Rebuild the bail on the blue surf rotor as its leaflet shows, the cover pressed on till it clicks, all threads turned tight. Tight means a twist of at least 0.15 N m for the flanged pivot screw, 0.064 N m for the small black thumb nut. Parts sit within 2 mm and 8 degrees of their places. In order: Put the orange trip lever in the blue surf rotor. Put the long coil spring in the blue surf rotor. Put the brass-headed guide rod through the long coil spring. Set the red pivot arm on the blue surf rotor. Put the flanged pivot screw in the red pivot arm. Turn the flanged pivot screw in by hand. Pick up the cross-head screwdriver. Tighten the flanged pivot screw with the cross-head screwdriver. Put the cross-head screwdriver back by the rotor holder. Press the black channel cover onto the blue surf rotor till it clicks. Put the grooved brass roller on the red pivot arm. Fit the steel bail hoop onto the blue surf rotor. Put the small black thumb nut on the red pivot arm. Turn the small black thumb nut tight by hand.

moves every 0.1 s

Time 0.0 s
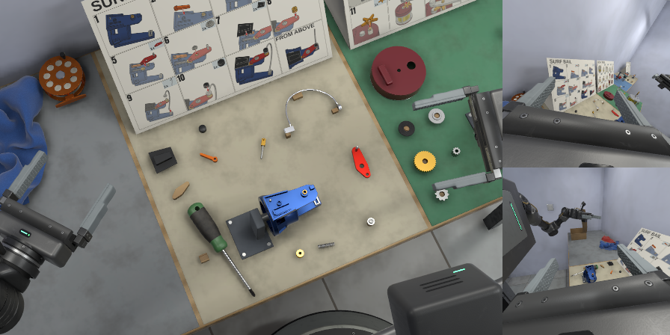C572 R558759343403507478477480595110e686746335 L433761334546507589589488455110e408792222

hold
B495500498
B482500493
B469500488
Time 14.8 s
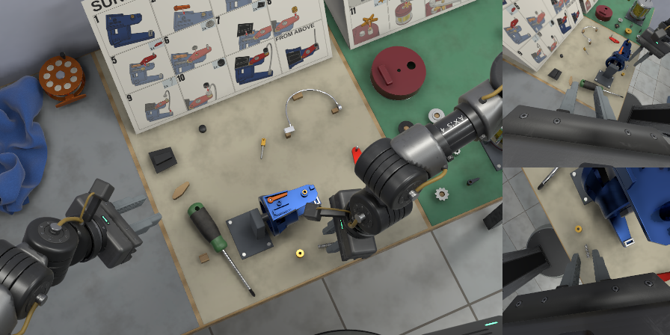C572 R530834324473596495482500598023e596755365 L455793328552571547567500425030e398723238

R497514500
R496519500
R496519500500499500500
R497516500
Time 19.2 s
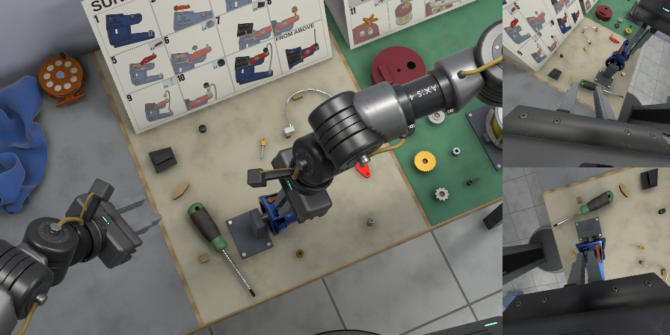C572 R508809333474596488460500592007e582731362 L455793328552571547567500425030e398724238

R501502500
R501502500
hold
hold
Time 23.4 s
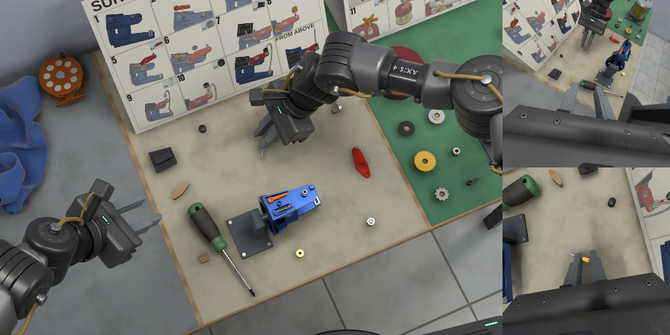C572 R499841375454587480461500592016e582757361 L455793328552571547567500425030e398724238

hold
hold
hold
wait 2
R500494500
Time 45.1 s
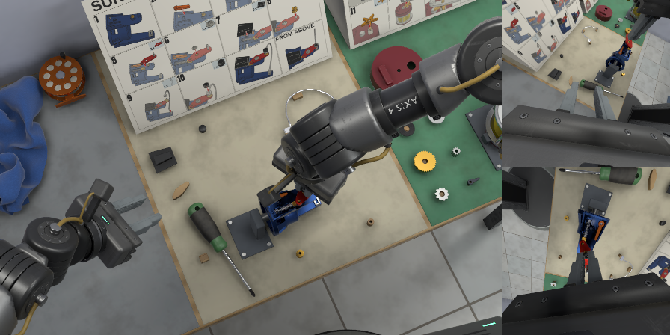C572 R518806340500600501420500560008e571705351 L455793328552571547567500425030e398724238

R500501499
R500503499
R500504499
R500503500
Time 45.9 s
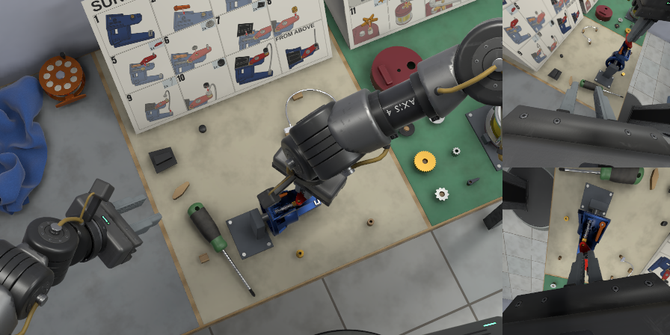C572 R518808340500600501420500560008e570706351 L455793328552571547567500425030e398724238

R500503500
R500502500
R500502500
hold
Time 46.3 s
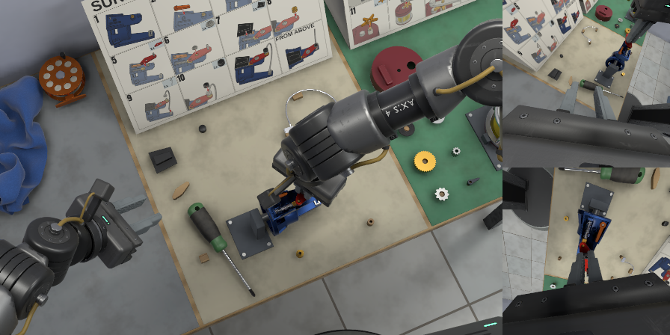C572 R518809340500600501420500560008e570707351 L455793328552571547567501425030e398724238

hold
R500501500500522500500
R500501500500544500500
R500501500500558501500
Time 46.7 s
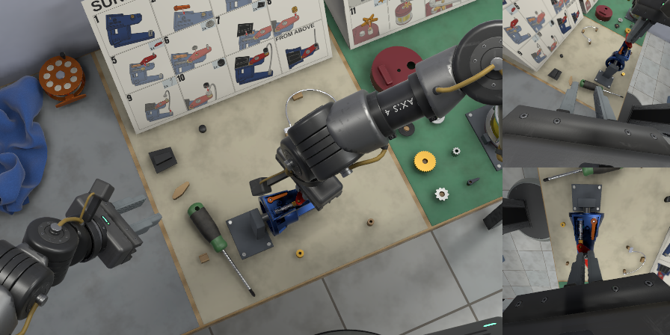C572 R518808340500600501446500584007e570708352 L455793328552571547567500425030e398724238

R500501500500559501500e503511506
R500501500500561501500
R500502500500560500500
R500502500500560500500
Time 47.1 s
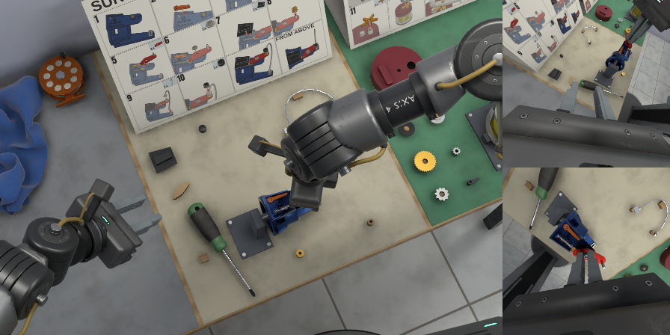C572 R518808340500600501524499597007e572713354 L455793328552571547567501425030e398724238

R500502500500560501500
R500502500500560501500e501510503
R500502500500559501500e500501500
R500502500500560500500e500500500
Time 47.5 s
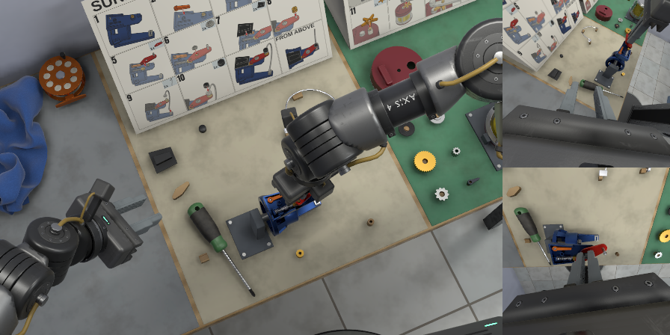C572 R518808340500600501587500550007e572716356 L455793328552571547567501425030e398724238

R500502500500559500500e499502500
R500502500500560501500e499499499
R500502500500559501500
R500502499500560501500e502503502
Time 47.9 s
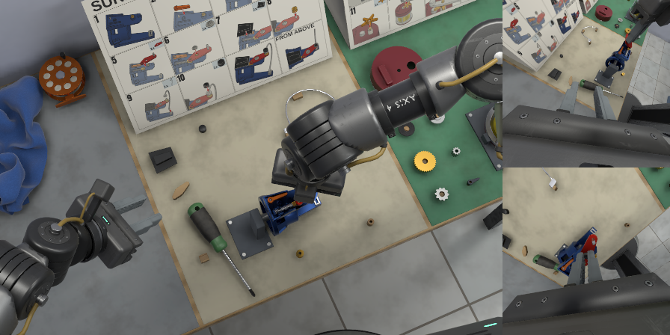C572 R518809340500600501596500472007e572716356 L455793328552571547567501425030e398724238

R500502500499560501500e500500500
R500502500499560501500
R500502499500560500500e498500499
R500502500500559500500e498500499
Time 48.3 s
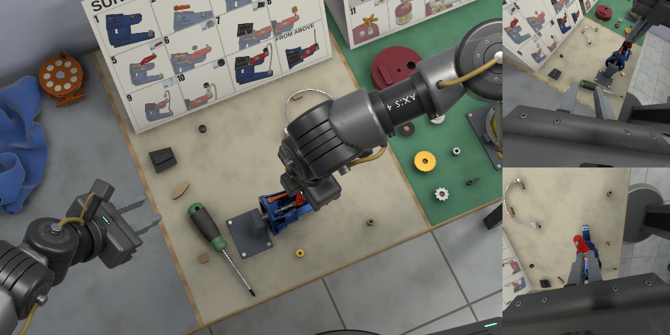C572 R518809340500600501545501411007e572716356 L455793328552571547567500425030e398724238

R500502500500556500510
R500502500500537501509
hold
R500501500499503500500
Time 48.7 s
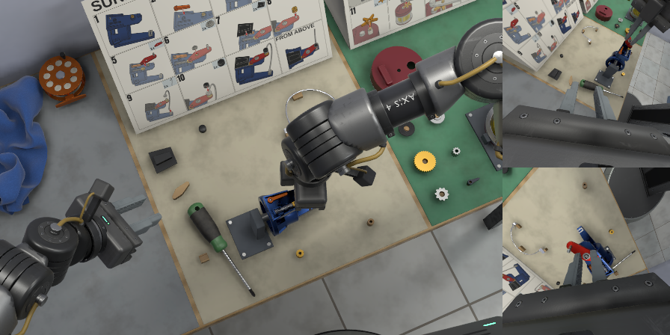C572 R518809340500600501504501400016e572717356 L455794328552571547567500425030e398724238

R500499499499496500500
R500499499500476500500e498493497
R500498500500454500500
R500498500500440500500
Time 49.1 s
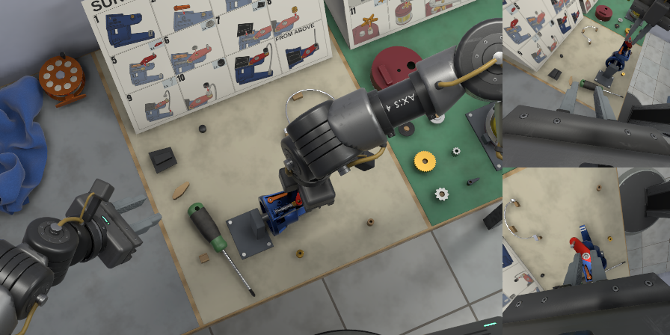C572 R518809340500600500542500409016e572715355 L455793328552571547567500425030e398724238

R500498500500436500500e497486494
R501499500501436500500
R501499500501437500500
R500500499500437499500e496487493
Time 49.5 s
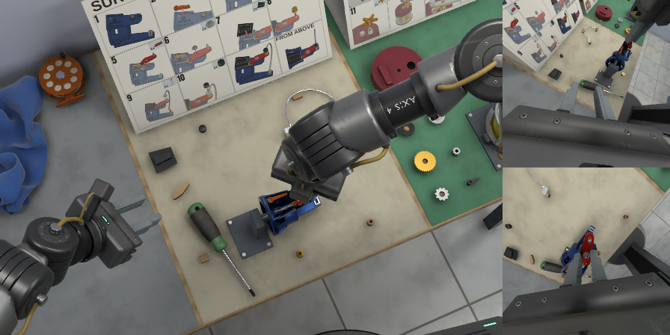C572 R518808340500600501596501474016e571710353 L455793328552571547567500425030e398724238

R500500500500436499500
R500500500500436500500
R500500500500436500500e497487493
R500500500500437500500
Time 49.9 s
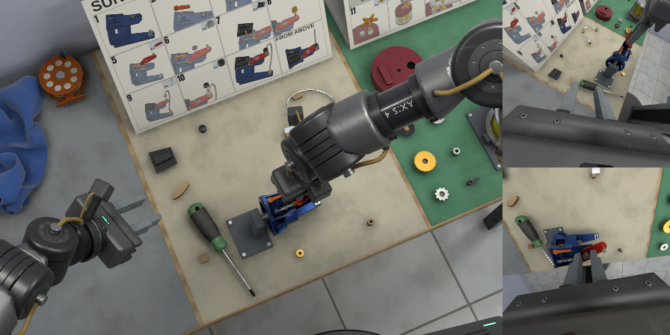C572 R518809340500600501582500557016e570705350 L455793328552571547567500425030e398724238

R500499500500437500500
R500500500500437500500e495487491
R500500500500436500500
R501500500500436500500
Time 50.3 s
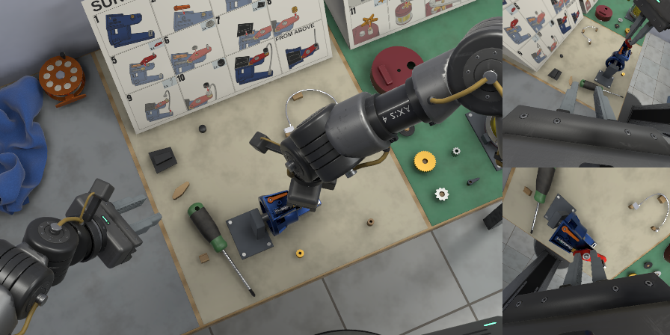C572 R518809340500600500510500599016e567700347 L455793328552571547567500425030e398724238

R501499500500436499500e497494495
R501499500500436500500
R500500500500436500500e500501500
R500500500500436500500e501502501
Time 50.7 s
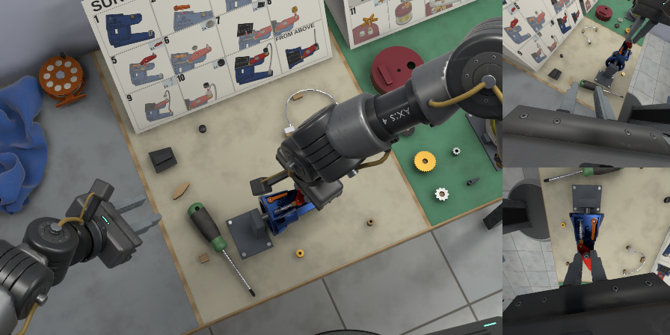C572 R518808340500600500431500572016e567698345 L455794328552571547567500425030e398724238

R500500500500441500500
R500500500500460500500
hold
R500500500500497500500
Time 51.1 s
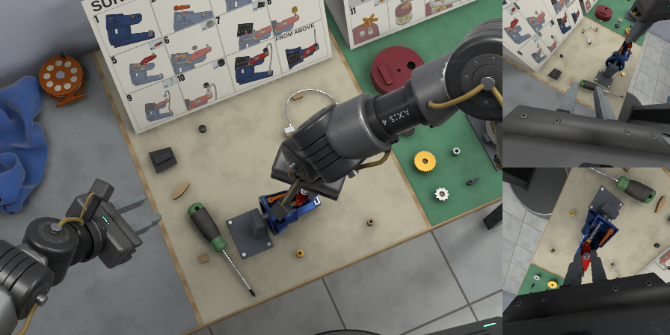C572 R518809340500600500406500534016e566698345 L455793328552571547567500425030e398724238

hold
hold
R500500500500500500484
hold
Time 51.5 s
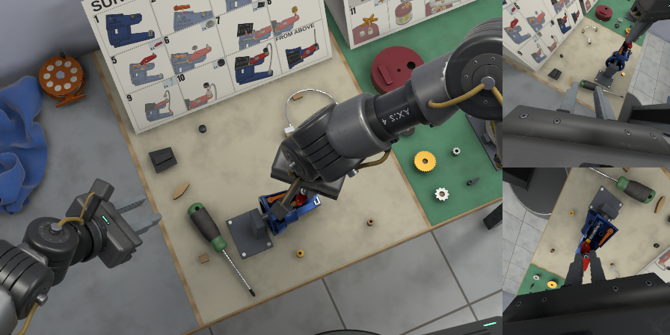C572 R518808340500600500406500534008e566698345 L455793328552571547567500425030e398724238

hold
hold
R500500500500513500500
R500500500500536500500
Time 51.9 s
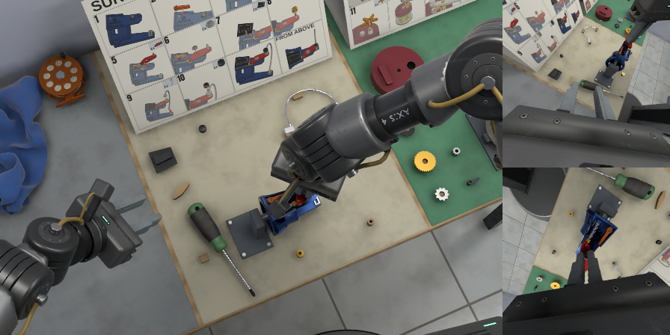C572 R518808340500600500410500544007e566698345 L455793328552571547567500425030e398724238

R500500500500555500500
R500500500500563501500
R500500500500563501500e505510508
R500500500500564501500
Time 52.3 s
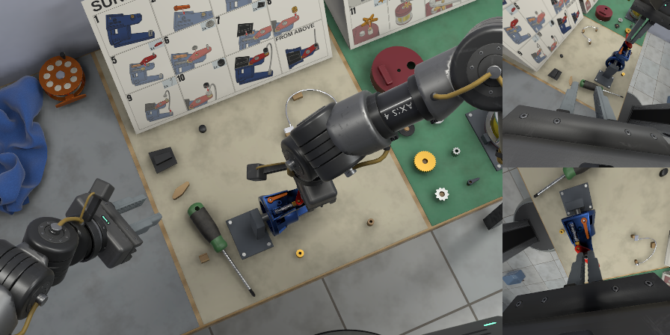C572 R518809340500600500472500596007e569702349 L455793328552571547567500425030e398724238

R500500500500564500500
R500500500500564500500
R500500500500563500500
R500500500500564501500e503511506
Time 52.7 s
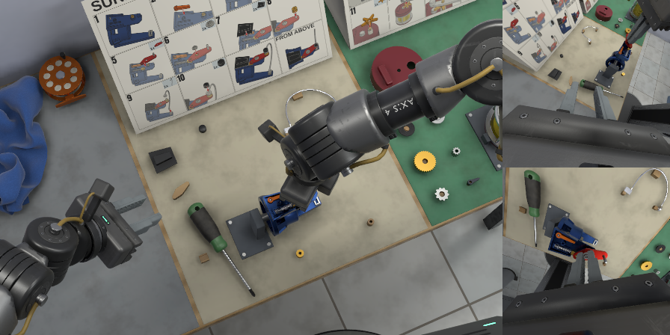C572 R518809340500600500555500583007e570707352 L455793328552571547567500425030e398724238

R500500500500563501500
R500500500500564500500
R500500500500564500500
R500500500500563500500e502511505
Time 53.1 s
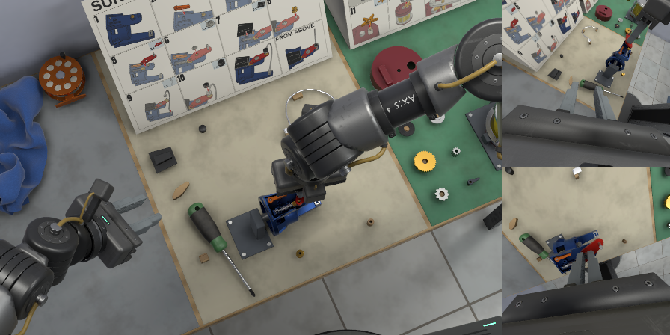C572 R518809340500600500599500511007e572712354 L455793328552571547567500425030e398724238

R500500500500563501500
R500500499500563501500
R500500499500564500500e500505501
R500500500500563500500e499499499
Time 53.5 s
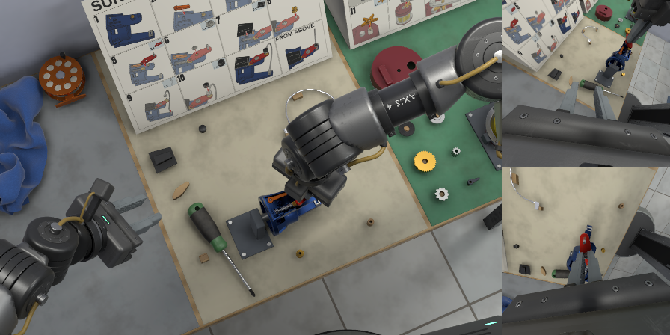C572 R518809340500600501573500432007e572716356 L455794328552571547567500425030e398724238

R500500499500563500500
R500500500500563501500e501498500
R500500500500550501510
R500500500500528501509
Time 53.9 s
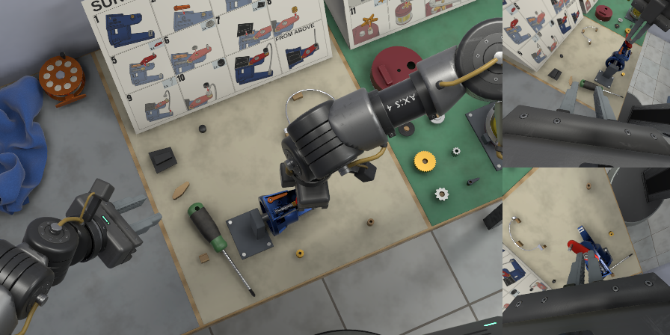C572 R518809340500600501507501400016e572715355 L455793328552571547567501425030e398724238

Re500499500
hold
R500500500500486500500
R500499499500463499500
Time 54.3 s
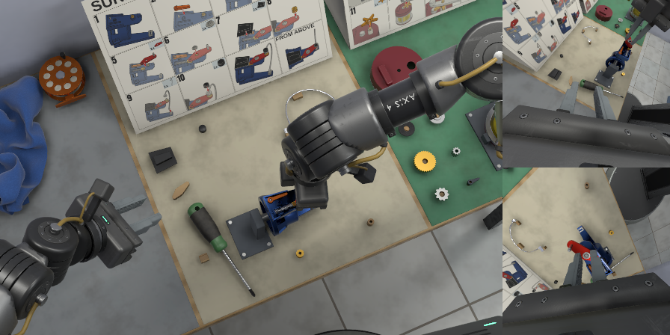C572 R518809340500600501515501401016e572715355 L455793328552571547567500425030e398724238

R500498499500444499500e498488495
R500498500500436499500
R500499500500435500500e498486494
R500499500500435500500
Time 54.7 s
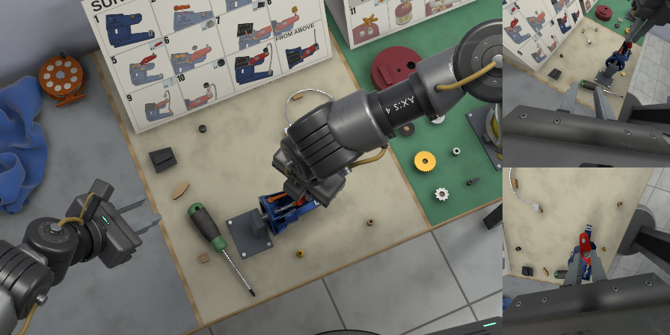C572 R518808340500600501584501446016e571710353 L455793328552571547567500425030e398724238

R501499500500435500500
R500500499500435499500e495487492
R500500500500435499500
R500500500500436500500
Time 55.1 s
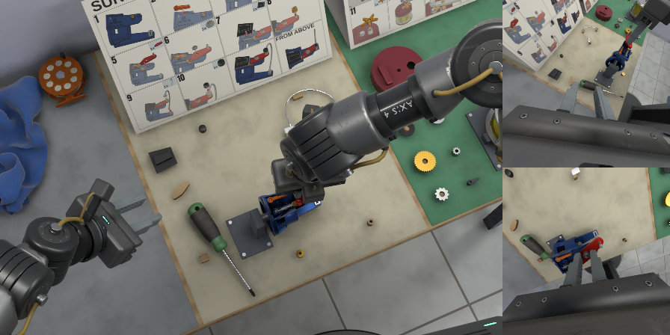C572 R518808340500600501595500530016e569705350 L455793328552571547567500425030e398724238

R500499500500436500500e497487492
R501500500500436500500
R501500500500435500500
R501500500500435500500e494487490
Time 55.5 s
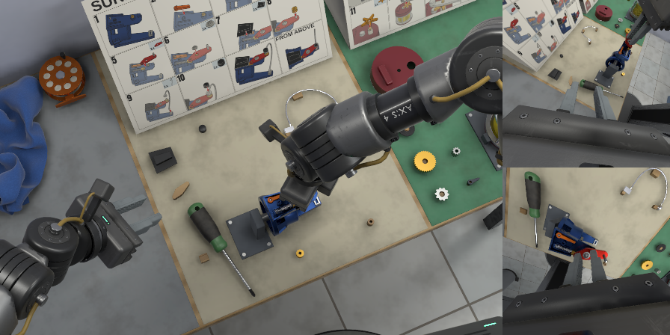C572 R518808340500600500537500593016e568701347 L455793328552571547567500425030e398724238

R500499500500435500500
R500499500500436499500e497495496
R500500500500435500500
R500500501500436500500e501503502
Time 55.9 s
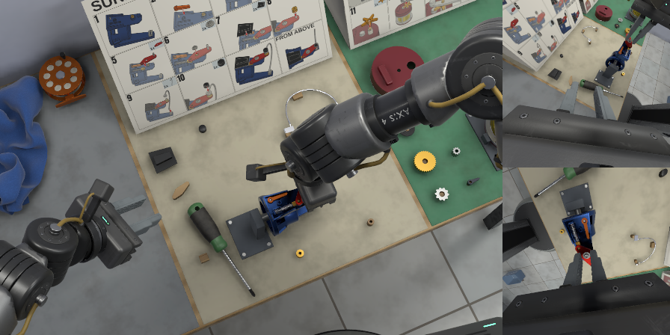C572 R518808340500600500452500588016e567698345 L455793328552571547567500425030e398724238

R500500500500436500500
R500500500500437500500e501502501
R500500499500449500500
R501500500500472500500
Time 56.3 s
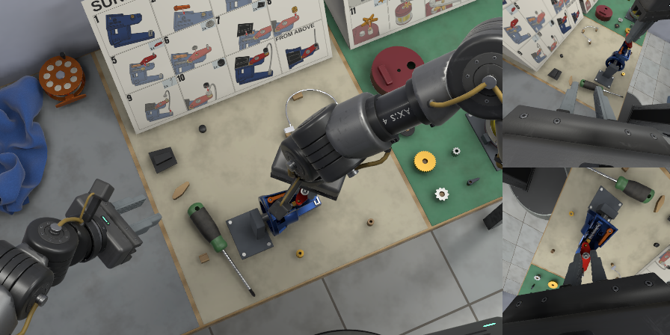C572 R518808340500600500405500530016e567698345 L455793328552571547567500425030e398724238

hold
hold
hold
R499501500
R499501500500500500484
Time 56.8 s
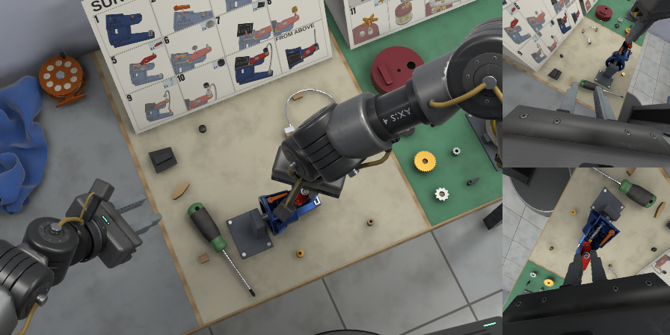C572 R518808340500600500404500528016e567698345 L455793328552571547567500425030e398724238

hold
hold
hold
R499500500
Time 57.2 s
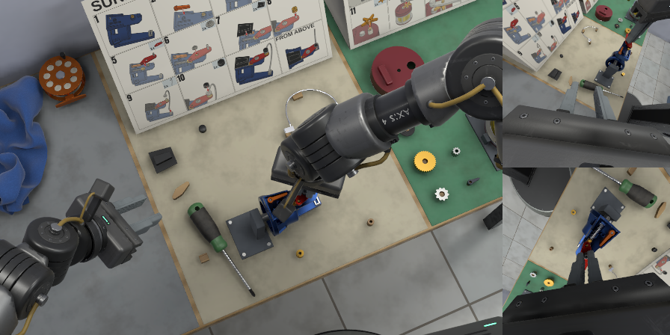C572 R518808340500600500404500528007e566698345 L455793328552571547567500425030e398724238

hold
R499500500500504500500
R499500500500524500500
R499500500500547500500
R499500500500560501500
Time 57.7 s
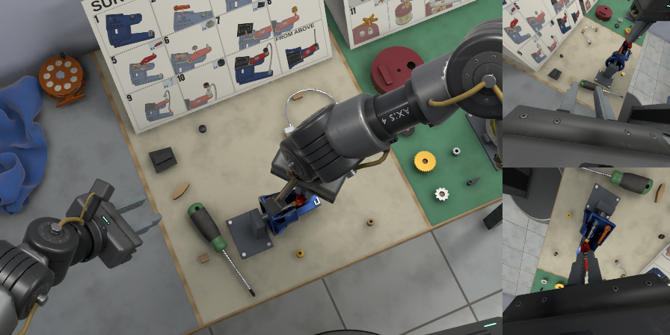C572 R518808340501600500416500554007e567700346 L455793328552571547567500425030e398724238

R499500500500564501500
R499501500500564501500
R499501500500564501500
R499501500500564501500
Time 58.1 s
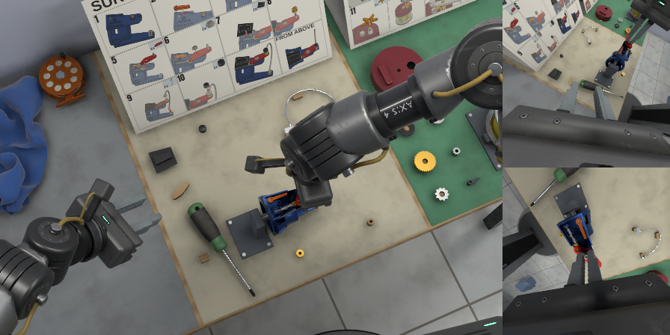C572 R518809340500600500487500599007e569705350 L455793328552571547567500425030e398724238

R499501499500564501500e503512507
R499501499500564500500
R499501499500564500500
R499501499500564501500
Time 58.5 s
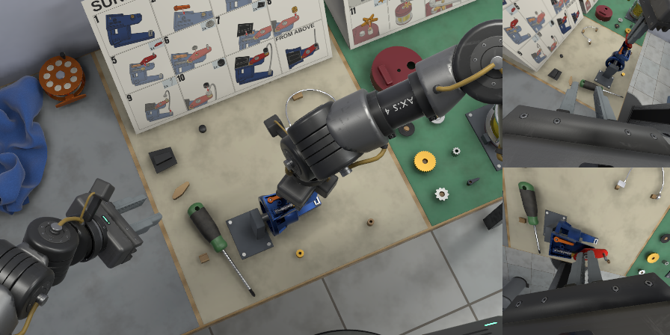C572 R518809340500600501567499574007e571710353 L455793328552571547567500425030e398724238

R499501499500564501500e504512506
R499501499500564501500
R499501499500564501500
R499501499500563501500
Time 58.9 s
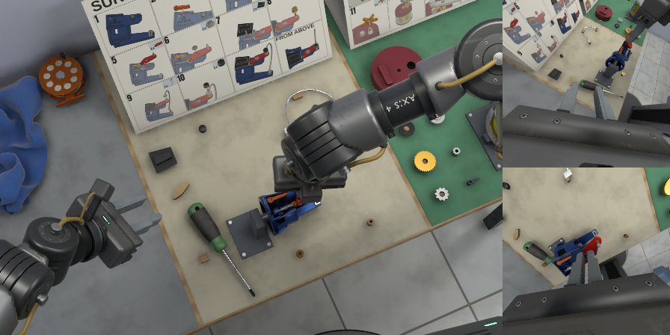C572 R518809340500600501600500497007e572715355 L455793328552571547567500425030e398724238

R499501499499564501500e500503501
R499501499499564501500
R499501499500564501500e500500500
R499501499500563501500e499499499
